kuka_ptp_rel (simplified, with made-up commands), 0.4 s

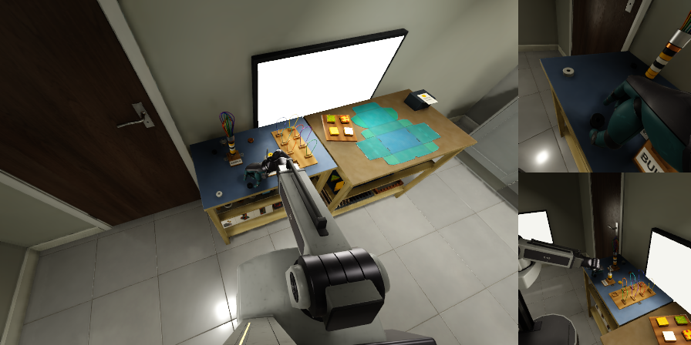R joints -4 67 34 46 -60 -61, 528 171 39, -26 22 -94, 64 77 0, 30, tips 15 14 122, 15 81 123, 6 36 87, -9 32 79, -18 32 70. Torso joints 705. Base. Camera 24 166 892, 55 -4 -84, -8 -100 0

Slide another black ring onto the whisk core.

PTP_REL {A1 -0.04, A2 -0.62, A3 3.8, A4 0.26, A5 0.21, A6 -0.49}
GRIP(29.8)
SET_thumb({thumb_x 0.0, thumb_y 1.6, thumb_z 0.0})
SET_index({index_x -0.6, index_y 2.6, index_z 0.0})
